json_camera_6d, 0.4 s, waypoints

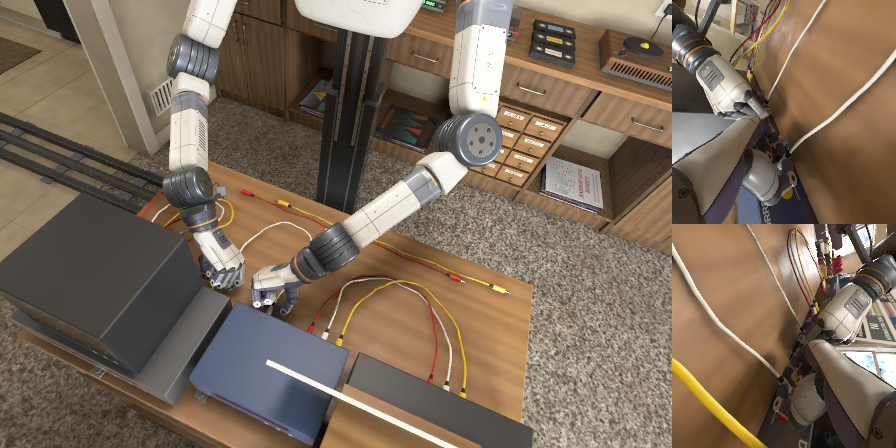R -253 135 808, -34 87 37, 91 40 -10, 2, tips 17 34 107, 18 57 108, 7 45 62, -10 43 56, -22 41 51. L -140 183 786, -23 91 34, 93 32 -21, 1, tips 20 -34 107, 19 -56 108, 7 -45 62, -10 -43 56, -22 -42 51. Camera 1572, 10 -60 -79
{"right": {"position": [-0.253, 0.135, 0.808], "rotation": [0.236, -0.297, 0.925, 0.911, 0.400, -0.104], "gripper": 0.002, "thumb": [0.017, 0.034, 0.107], "index": [0.018, 0.057, 0.108], "middle": [0.007, 0.045, 0.062], "ring": [-0.010, 0.043, 0.056], "little": [-0.022, 0.041, 0.051]}, "left": {"position": [-0.140, 0.183, 0.786], "rotation": [0.298, -0.268, 0.916, 0.926, 0.315, -0.209], "gripper": 0.001, "thumb": [0.020, -0.034, 0.107], "index": [0.019, -0.056, 0.108], "middle": [0.007, -0.045, 0.062], "ring": [-0.010, -0.043, 0.056], "little": [-0.022, -0.042, 0.051]}}

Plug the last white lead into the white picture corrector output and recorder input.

{"right": {"position": [-0.255, 0.139, 0.805], "rotation": [0.237, -0.298, 0.925, 0.910, 0.401, -0.104], "gripper": 0.000, "thumb": [0.018, 0.047, 0.100], "index": [0.021, 0.044, 0.100], "middle": [0.007, 0.045, 0.062], "ring": [-0.010, 0.043, 0.056], "little": [-0.021, 0.041, 0.052]}, "left": {"position": [-0.140, 0.185, 0.784], "rotation": [0.298, -0.268, 0.916, 0.926, 0.314, -0.209], "gripper": 0.000, "thumb": [0.020, -0.051, 0.098], "index": [0.022, -0.042, 0.099], "middle": [0.007, -0.045, 0.062], "ring": [-0.011, -0.043, 0.055], "little": [-0.021, -0.042, 0.051]}}
